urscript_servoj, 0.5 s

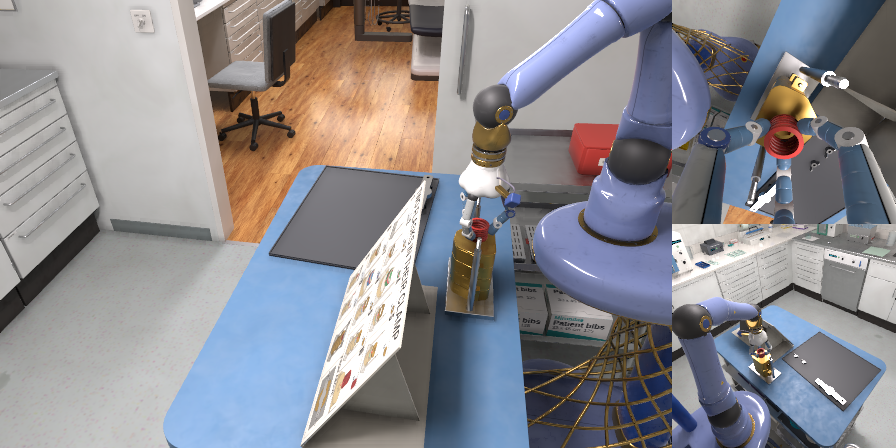R joints -71 9 -45 121 7 53 22, 368 174 163, 1 0 -100, 100 1 1, 35, tips 0 -26 146, 23 12 146, -22 12 146. Torso joints 570. Base. Camera 437 1065 779, 19 -80 -57, -98 -21 -4
servoj([-1.2409, 0.1494, -0.7773, 2.1107, 0.1276, 0.9236, 0.3812])
rq_move(192)
set_thumb([0.000, -0.026, 0.146])
set_index([0.023, 0.012, 0.146])
set_middle([-0.022, 0.012, 0.146])
set_torso([0.570])
set_base([0.000, 0.000, 0.0000])

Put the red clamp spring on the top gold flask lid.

servoj([-1.2323, 0.1649, -0.7715, 2.1218, 0.1435, 0.9010, 0.3673])
rq_move(218)
set_thumb([0.000, -0.013, 0.141])
set_index([0.007, 0.002, 0.139])
set_middle([-0.007, 0.003, 0.139])
